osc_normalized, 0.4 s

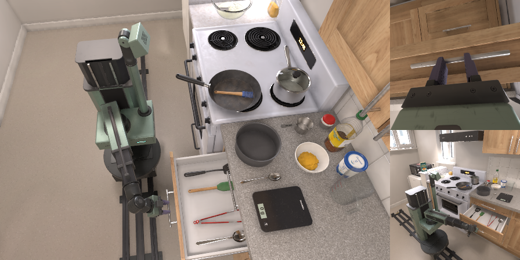R 577 255 49, -1 71 -70, -100 -1 0, 37. Camera 956 349 1423, -51 7 -85, 14 99 0

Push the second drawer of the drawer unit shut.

[-0.004, 0.453, 0.001, 0.000, 0.000, 0.000, 0.20]
